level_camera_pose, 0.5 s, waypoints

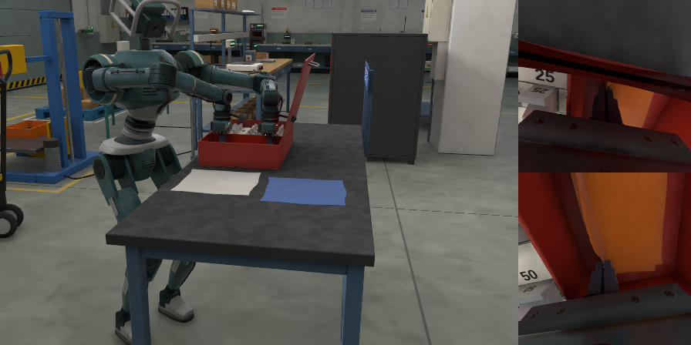R -138 469 1912, 0 100 0, -18 0 -98, 2. L 45 468 1880, 0 100 0, -19 0 -98, 2. Base. Camera 503, 0 28 96, 100 -1 0
R466617728500600500482500402002 L511617720500600500481500402002 B500500500

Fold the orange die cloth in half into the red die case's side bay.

R466618728500600499482499402000 L511617720500600500481500402000
